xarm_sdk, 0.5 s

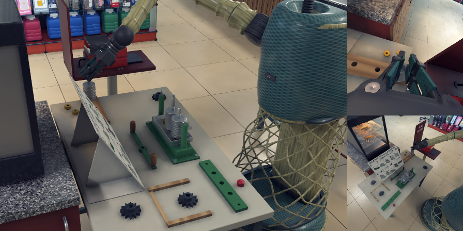R 847 -452 144, 72 -14 -68, -18 -98 1, 13. Base. Camera 1485 1159 969, -48 -71 -51, -84 54 4
arm.set_servo_cartesian([846.6, -452.1, 143.9, 179.4, -46.9, -9.9])
arm.set_gripper_position(97)
base.move(0.0, 0.0, 0.0)

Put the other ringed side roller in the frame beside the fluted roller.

arm.set_servo_cartesian([840.6, -440.7, 192.8, 179.7, -47.2, -9.7])
arm.set_gripper_position(2)
